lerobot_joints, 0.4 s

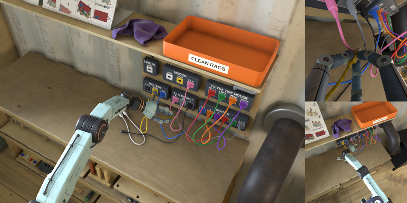R joints -11 64 47 104 -65 0, 761 -68 115, 43 -80 -42, -75 -57 32, 10, tips 0 -13 147, 9 5 147, -12 8 148. Torso joints 283. Base. Camera -225 -570 1298, 61 38 -70, 52 -85 0
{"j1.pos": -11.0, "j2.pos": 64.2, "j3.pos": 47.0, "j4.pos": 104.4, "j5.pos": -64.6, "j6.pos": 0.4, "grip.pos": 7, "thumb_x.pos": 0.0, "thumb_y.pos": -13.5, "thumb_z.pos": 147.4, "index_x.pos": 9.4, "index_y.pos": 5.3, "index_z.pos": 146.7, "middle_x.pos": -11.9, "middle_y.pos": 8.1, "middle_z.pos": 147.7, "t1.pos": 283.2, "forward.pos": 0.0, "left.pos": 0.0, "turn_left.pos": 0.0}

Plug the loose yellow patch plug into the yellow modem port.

{"j1.pos": -11.2, "j2.pos": 63.7, "j3.pos": 47.5, "j4.pos": 104.4, "j5.pos": -64.8, "j6.pos": 0.4, "grip.pos": 0, "thumb_x.pos": 0.0, "thumb_y.pos": -3.5, "thumb_z.pos": 141.4, "index_x.pos": 0.2, "index_y.pos": 0.4, "index_z.pos": 140.7, "middle_x.pos": -1.2, "middle_y.pos": -1.0, "middle_z.pos": 139.8, "t1.pos": 283.2, "forward.pos": 0.1, "left.pos": 0.1, "turn_left.pos": 0.0}
